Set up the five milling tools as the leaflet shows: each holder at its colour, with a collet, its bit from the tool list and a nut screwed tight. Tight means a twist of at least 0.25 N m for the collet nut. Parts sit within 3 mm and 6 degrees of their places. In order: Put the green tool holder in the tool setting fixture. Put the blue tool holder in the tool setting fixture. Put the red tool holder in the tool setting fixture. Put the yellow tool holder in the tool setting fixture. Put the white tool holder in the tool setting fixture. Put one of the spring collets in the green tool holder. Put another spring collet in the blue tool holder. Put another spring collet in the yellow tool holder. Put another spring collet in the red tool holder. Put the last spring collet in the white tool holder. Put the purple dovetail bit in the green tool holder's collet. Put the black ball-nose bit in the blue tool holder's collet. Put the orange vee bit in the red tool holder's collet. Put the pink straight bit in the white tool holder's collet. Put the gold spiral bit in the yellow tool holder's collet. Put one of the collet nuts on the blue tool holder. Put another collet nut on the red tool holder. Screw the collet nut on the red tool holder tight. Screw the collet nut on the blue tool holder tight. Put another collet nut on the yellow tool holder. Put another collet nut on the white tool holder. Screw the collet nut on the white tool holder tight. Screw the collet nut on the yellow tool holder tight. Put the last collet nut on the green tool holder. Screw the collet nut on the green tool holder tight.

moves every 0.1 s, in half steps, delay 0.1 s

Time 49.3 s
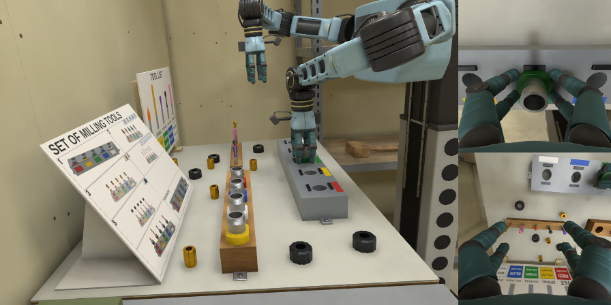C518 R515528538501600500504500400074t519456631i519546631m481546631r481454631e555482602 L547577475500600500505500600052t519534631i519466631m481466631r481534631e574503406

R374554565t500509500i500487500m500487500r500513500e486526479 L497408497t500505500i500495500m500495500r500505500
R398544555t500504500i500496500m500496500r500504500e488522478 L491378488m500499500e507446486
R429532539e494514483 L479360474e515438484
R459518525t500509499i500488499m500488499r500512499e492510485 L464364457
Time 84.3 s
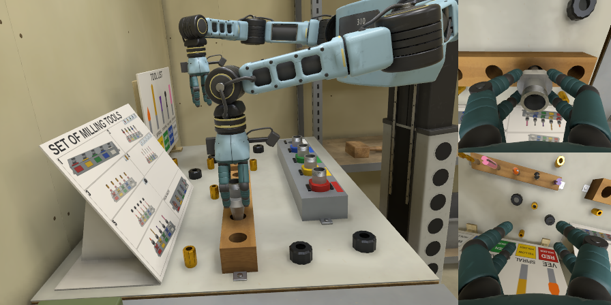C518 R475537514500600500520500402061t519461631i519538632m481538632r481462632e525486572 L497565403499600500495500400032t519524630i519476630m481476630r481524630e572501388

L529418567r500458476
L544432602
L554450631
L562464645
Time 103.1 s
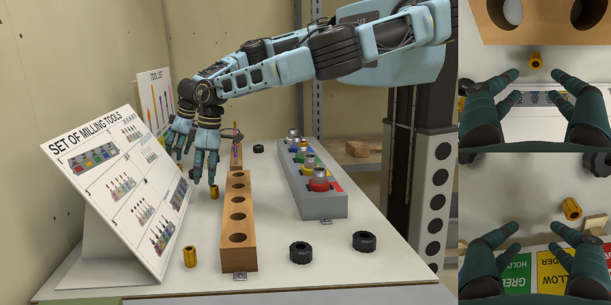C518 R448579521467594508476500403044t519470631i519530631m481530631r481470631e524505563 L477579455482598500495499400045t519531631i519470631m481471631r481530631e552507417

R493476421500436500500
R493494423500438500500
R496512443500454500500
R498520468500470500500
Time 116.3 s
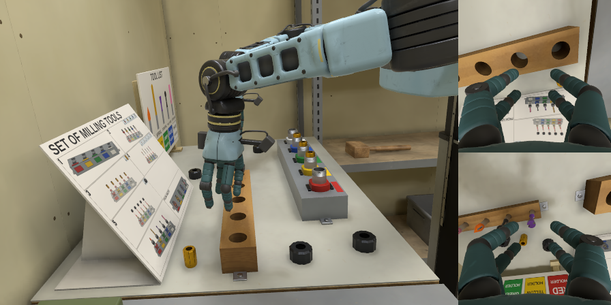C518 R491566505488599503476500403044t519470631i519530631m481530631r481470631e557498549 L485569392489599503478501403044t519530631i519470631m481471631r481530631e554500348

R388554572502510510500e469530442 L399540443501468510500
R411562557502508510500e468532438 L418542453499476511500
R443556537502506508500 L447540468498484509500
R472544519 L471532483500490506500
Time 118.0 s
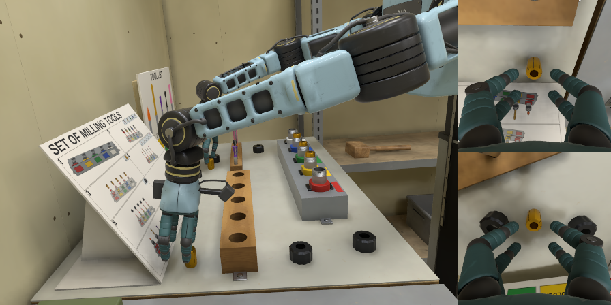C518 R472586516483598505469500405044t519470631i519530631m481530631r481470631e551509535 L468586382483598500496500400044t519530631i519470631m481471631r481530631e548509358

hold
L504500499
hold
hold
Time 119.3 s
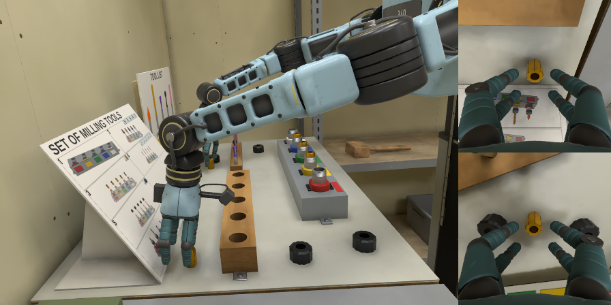C518 R472587516483598505470500405043t519470631i519530631m481530631r481470631e552509535 L468587382483598500496500400044t519529631i519470631m481471631r481530631e548509359

R502498501500496498500t500512500i500488500m500488500r500512500 L502500501t500488500i500512500m500512500r500488500
R502498501500498498500t500512500i500488500m500488500r500512500 Li500512500m500512500r500488500
R502498501500502500500t500512500i500487500m500488500r500512500 L504500501500502500500t500488500i500512500m500512500r500488500
Rt500502500i500496499m500496499r500504499 Lt500499500i500502500m500502500r500498500
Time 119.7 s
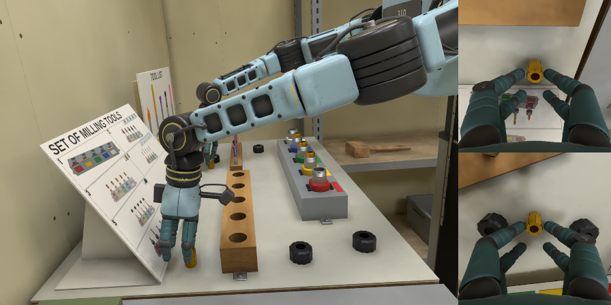C518 R472587516484599505470500405020t519483632i519519632m481517631r481483631e551509535 L468587382483598500496500400021t519518631i519481632m481484631r481517631e548509359

Rt500504498i500491496m500492497r500508497 Lt500495498i500508497m500507497r500493497
R504500501t500509496i500484493m500487494r500513494 Lt500491496i500516493m500512494r500487494
R504498501t500512495i500482492m500485493r500515493 L502496500t500488495i500519492m500516493r500484493
R504486501t500514495i500480492m500487494r500513494 L502482501
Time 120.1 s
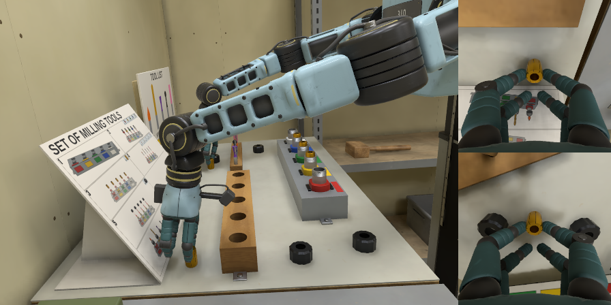C518 R472587516484598505470500405018t519483630i519517631m481506627r481494627e551509535 L468587382483598500495500400018t519517630i519482630m481494626r481506626e548509359

R504470501m500492497r500508497 L505462503t500487496i500519493m500508497r500492497
R508440500500498500500 L519436512500506500500t500488496i500519492
R517414502500496500500 L539416523500516500500r500493497e517458461
R536396505500494500500 L568412541500526500500e528454448
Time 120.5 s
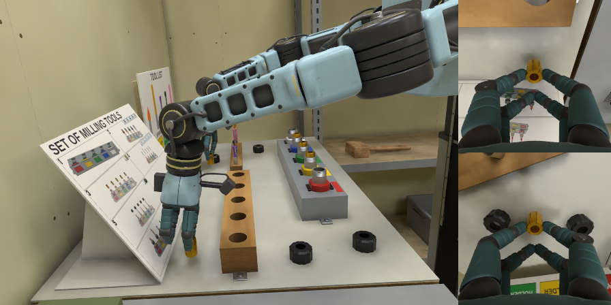C518 R473579516483598505471500404018t519484630i519517631m481506627r481494627e552505539 L471578384482598501492499400018t519516630i519482631m481494627r481506627e550505354

R558390508500492500500 L592418555502536500500e535456444
R586398513500490498500e547446581 L610432567501544498500
R607414516500488498500e563454587 L620444573500550498500e535478458
R624436518500486498500e576464588 L622456576500554498500e532488465
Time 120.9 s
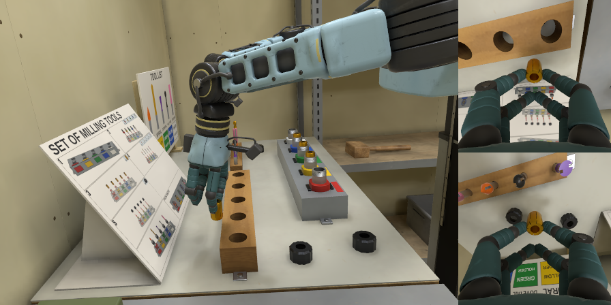C518 R487560518482598504477500403018t519484630i519517631m481506627r481494627e561496553 L490565396482598506465499406018t519516630i519482631m481494627r481506627e557498344

R635458520500486498500e585480584 L625466578500556498500e526494473
R641472520499484496500e596490577 L625470578501556498500e522494480
R645484519499484496500e598496568 L625474578501556496500e513492486
R645490519499486496500 L625476578501556496500
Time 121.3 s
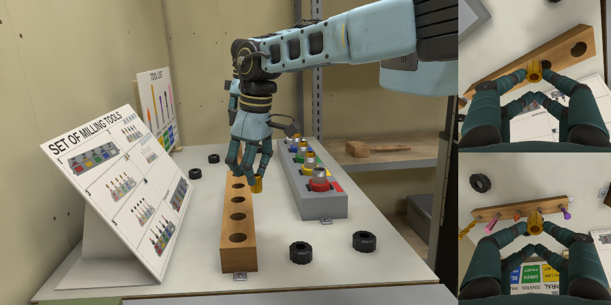C518 R508555521481598503485500401018t519484630i519517631m481506627r481494627e577493568 L508560408485598510440499420018t519516630i519482631m481494627r481506627e561497340

R645494519501486496500 L625478580500554498500
R641496520501488496500 L627480579500552498500
R634500518501488496500 L625482578500546498500
R615510514499492496500 L610492569501538498500
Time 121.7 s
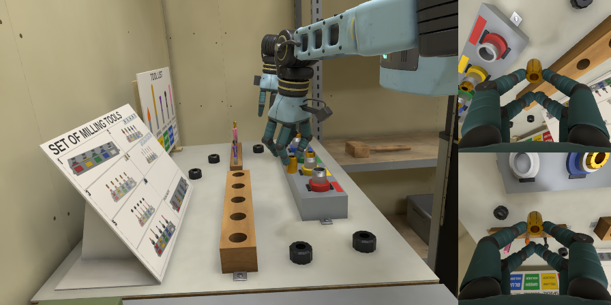C518 R535555524482598502493500400018t519484630i519517631m481506627r481494627e597495576 L532556423489598514417499444018t519516630i519482631m481494627r481506627e560496341

R591518510499494496500 L593504557501528498500e473500525
R559524506 L563516538501518498500
R532526502500498498500 L536522522500512498500
R515518500 L517518508
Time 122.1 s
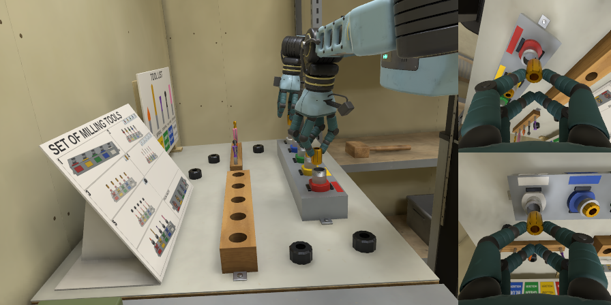C518 R544558526482598501495500400018t519484630i519517631m481506627r481494627e608496578 L542558429491598515412499453018t519516630i519482631m481494627r481506627e556497345

hold
hold
hold
hold
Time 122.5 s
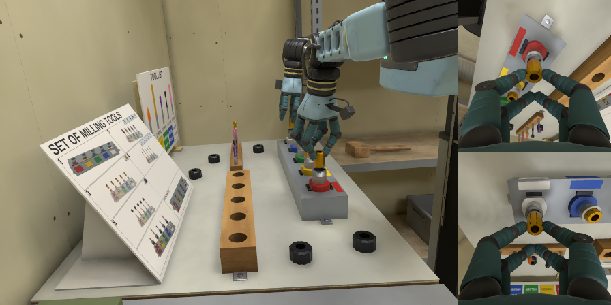C518 R545559526483599501495500400018t519484630i519517631m481506627r481494627e609496578 L543560429492599515411500454018t519516630i519482631m481494627r481506627e556497345

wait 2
L501500498
R500500498 L501500496
hold
L501500498
hold
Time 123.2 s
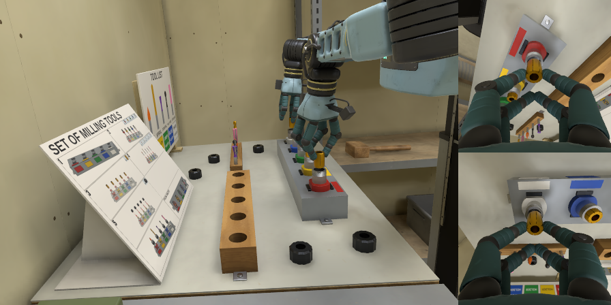C518 R544560525483599501495500400018t519484630i519517631m481506627r481494627e609496578 L543560429492599515411500454018t519516630i519482631m481494627r481506627e556497345

hold
R500500500 L500502500
R500502500 L500504502
R500508500 L500508502
R502512500 L502512500
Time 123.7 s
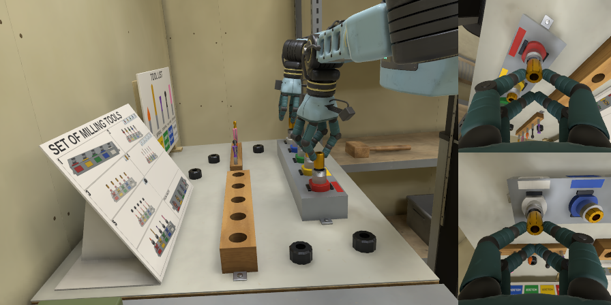C518 R544560526483599501495500400018t519484630i519517631m481506627r481494627e608496578 L542561429492599515411500454018t519516630i519482631m481494627r481506627e555498346

R502518500 L502518500
R502520500 L502520500
R502522500 L502520500
R504522499 L501518498
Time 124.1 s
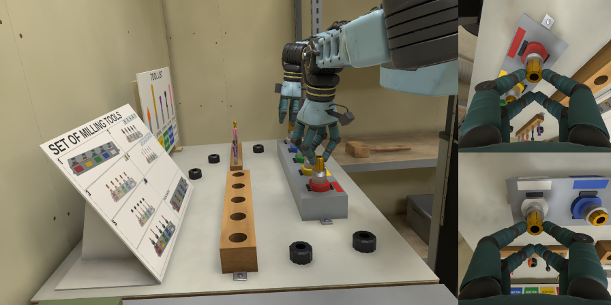C518 R544564526483599501495500400018t519484630i519517631m481506627r481494627e608497578 L542564430492599515411500454018t519516630i519482631m481494627r481506627e555499346

R502516500 L503514497
R502510500 L503510497
hold
L501502498
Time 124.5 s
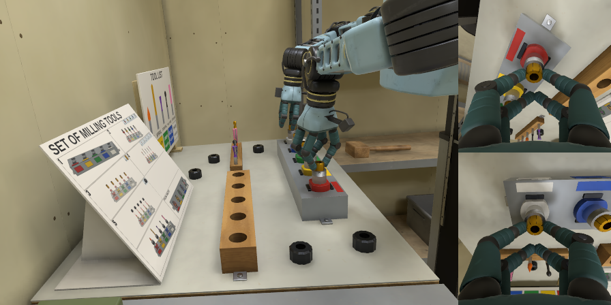C518 R544566526483599501495500400018t519484630i519517631m481506627r481494627e607497578 L543566429492599515411500454018t519516630i519482631m481494627r481506627e555500346

hold
hold
Rt500506498i500489496m500496498r500504498 L502500500500502500500t500494498i500510496m500504498r500497498
R501500498500502500500t500499500i500499500m500501500r500501500 Lt500501500i500501500m500499500r500499500
Rt500498500i500502500m500502500r500498500 Lt500502500i500498500m500498500r500502500
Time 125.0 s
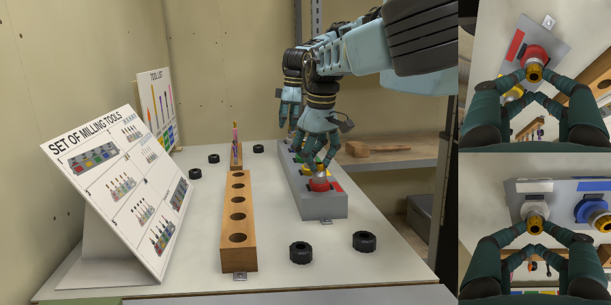C518 R544566526483599501495500400019t519483631i519518631m481507627r481494627e607497578 L543567429492599515411500455020t519517630i519481631m481494627r481507627e555501346

R502496500t500496500i500504500m500504500r500496500 L501496498t500504500i500496500m500496500r500504500
R502484500t500494500i500507500m500510502r500489502 L501480498t500510500i500490500m500486502r500514502
R497472497502498500500t500494501m500512503r500487503 L501464498500498498500t500513500i500486500m500481503r500519503
R480464486502492500500t500497501i500502500m500511503r500488503 L502448500488498493500t500509500i500491500m500482503r500518503
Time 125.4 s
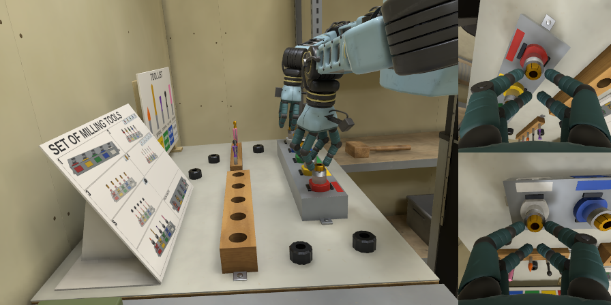C518 R544564526483599501495500400031t519477631i519524631m481515629r481485629e607497578 L543564429492599515411500455038t519526631i519473631m481482629r481518629e556499346

R456466474501486498500t500499500m500508502r500492502 L500442502478498487500i500496500m500488502r500512502
R423474458500474494500m500505501r500495501 L499446502476500487500m500493501r500507501
R399486445500464492500e372488466 L499458502481500488500
R387494436499454490500m500502500r500498500e364488452 L500476500488500493500
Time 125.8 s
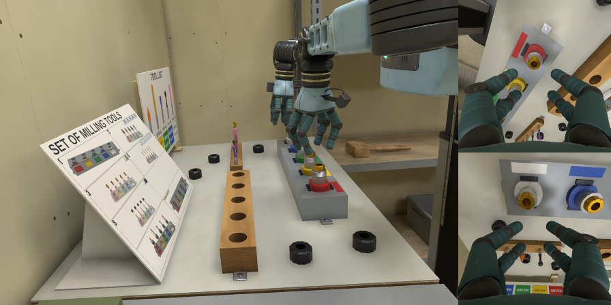C518 R533560520487599499508500400032t519476631i519524631m481522631r481477631e593496575 L542555429499600503411500454046t519530631i519469631m481471631r481529631e551495351

R384500432502446491500e366490437 L504488499r500502500
R384506432504444491500e371498423 Lm500499500
R386514432504442491500e378502411
R389528435504444491500
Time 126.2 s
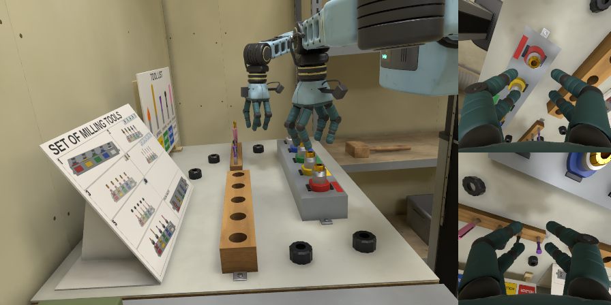C518 R512561509495600498539500408032t519476631i519524631m481524631r481476631e570495562 L543554429500600500411500454046t519530631i519469631m481470631r481531631e550494353

R397546442504448493500
R418562455505456495500
R444572467506466499500
R470564481504476501500
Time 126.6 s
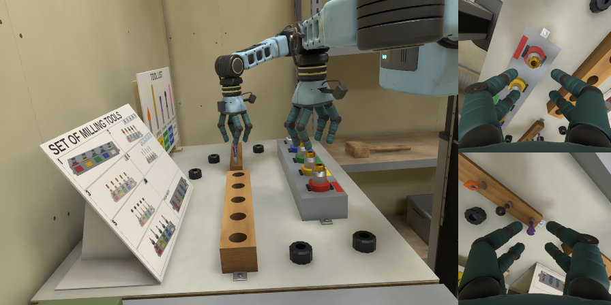C518 R496572500501600500564499423032t519476631i519524631m481524631r481476631e556499547 L542554429500600501411501454046t519530631i519469631m481469631r481531631e550494353

R488548493502486501500
R496526499
R500512502
hold
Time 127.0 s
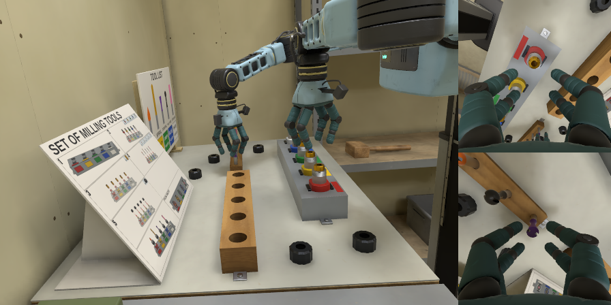C518 R495577499501600500568500426032t519476631i519524631m481524631r481476631e554502543 L543554429500600501411501454046t519530631i519469631m481469631r481531631e550494353

hold
hold
R500506500
R498516500
R498526500499500502500
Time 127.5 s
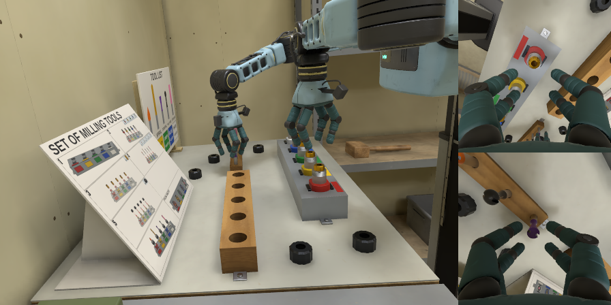C518 R495578499500600500568500426032t519476631i519524631m481524631r481476631e554503543 L543554429500600501411501454046t519530631i519469631m481469631r481531631e550494353

R500530500
R502528500
R502522500
hold
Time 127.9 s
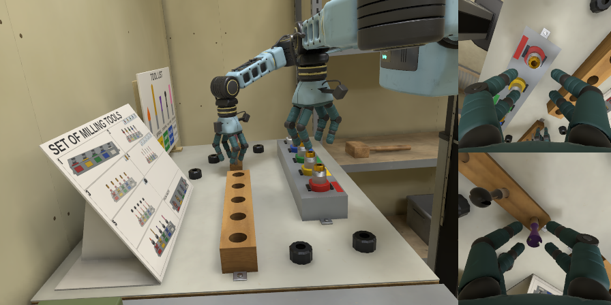C518 R494583499500600500568500426032t519476631i519524631m481524631r481476631e554505542 L543554429500600501411501454046t519530631i519469631m481469631r481531631e550494353

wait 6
R502498501
hold
hold
hold
R502500500500498500500t500511500i500488500m500489500r500511500
R502500500500496500500t500512500
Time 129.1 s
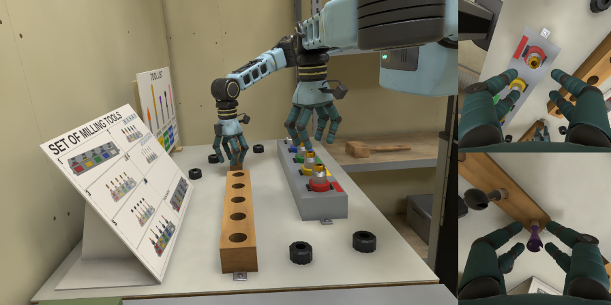C518 R494584499499600500568500426031t519476631i519524631m481523631r481476631e554506542 L543554429500600501411501454046t519530631i519469631m481469631r481531631e550494353

R501500498502498500500t500506500i500494500m500494500r500506500
Rt500504499i500493498m500493498r500507498
R502498500500502500500t500503500i500497500m500497500r500504500
Rt500504499i500493498m500494498r500506498
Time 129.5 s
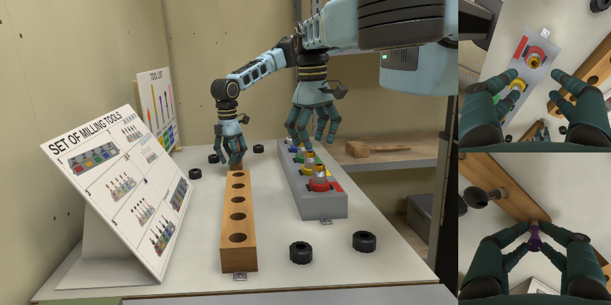C518 R494584499500600500568501427010t519487631i519513631m481512630r481488630e554506542 L543554429500600501411501454046t519530631i519469631m481469631r481531631e550494353

Rt500508497i500487495m500489496r500511496
Rt500511494i500481490m500484492r500516492
R504484499t500511495i500482491r500513494e495488497
R504468499t500512495i500481491m500489494r500511494
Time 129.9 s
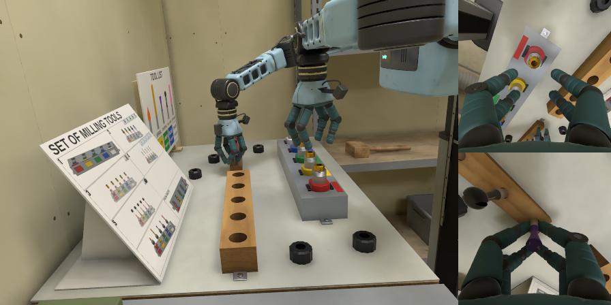C518 R494583499500600500568500427006t519488630i519511630m481506628r481494628e554505542 L543554429500600501411501454046t519530631i519469631m481469631r481531631e550494353

R508446498m500489495r500511495
R515432494
R540424480
R571424463
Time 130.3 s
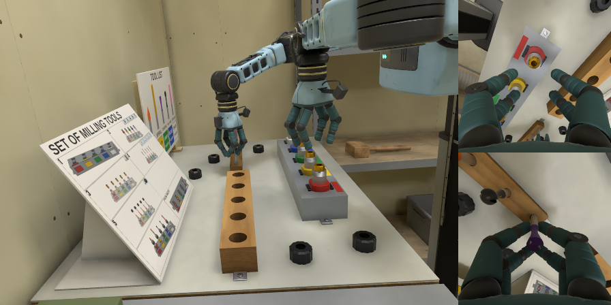C518 R497573498499600500568500426006t519489630i519511630m481506628r481494628e555500545 L543554429500600501411501454046t519530631i519469631m481469631r481531631e550494353

R600428448e516462529
R620432437
R629436432
R633438431
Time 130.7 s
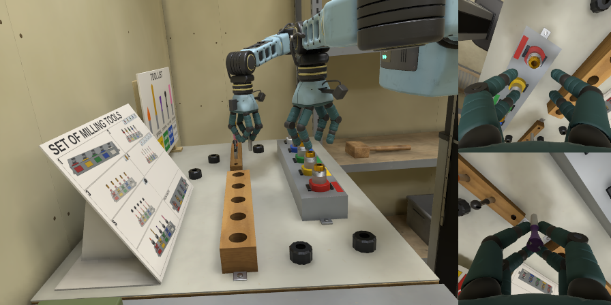C518 R515561488498600500568501426006t519489630i519511630m481506628r481494628e558494550 L543554429501600501411501454046t519530631i519469631m481469631r481531631e550494353

R631442432
R626448435e493476489
R609464443e489478482
R590480455 Le499496502
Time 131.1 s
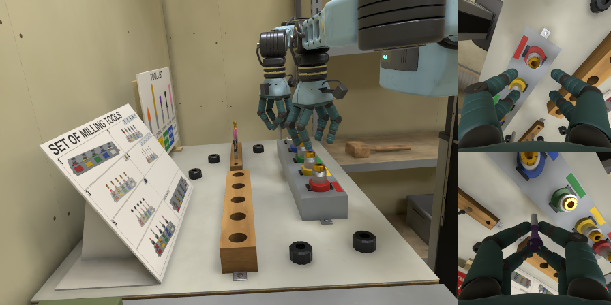C518 R536552477498600500568501426006t519489630i519511630m481506628r481494628e558490550 L543554429500600501411501454046t519530631i519469631m481469631r481531631e550494353

R561500470e490498484
R535512483 Le499490504
R517516494
hold
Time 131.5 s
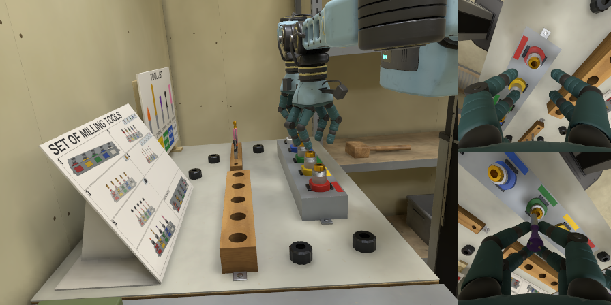C518 R543553473499600500568501426006t519489630i519511630m481506628r481494628e557490547 L543554429500600501411501454046t519530631i519469631m481469631r481531631e550493353

R504502499500500498500
hold
hold
hold
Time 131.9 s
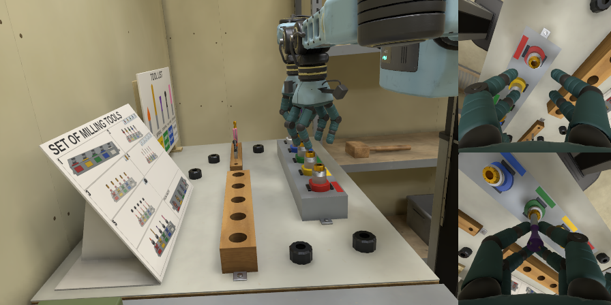C518 R544554472500600500568500426006t519489630i519511630m481506628r481494628e557490547 L543554429500600501411501454046t519530631i519469631m481469631r481531631e550493353

R501500498
R499500496
R499502496
R499502496
R501504498
